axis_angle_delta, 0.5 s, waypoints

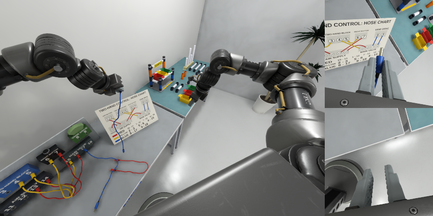R 518 -382 344, 22 12 -97, 48 -88 0, 20. L 623 6 481, 56 -36 -75, -21 -93 29, 11. Base. Head -21 46. Camera 125 -31 810, 65 -25 -72, -37 -93 0

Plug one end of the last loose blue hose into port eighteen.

right position: 0.0 0.1 0.0
left position: 0.0 0.1 0.0; rotation: -0.85 0.47 0.22 0.1; gripper: 0.0
base: 0.0 0.0 0.0
head: 7.9 0.0
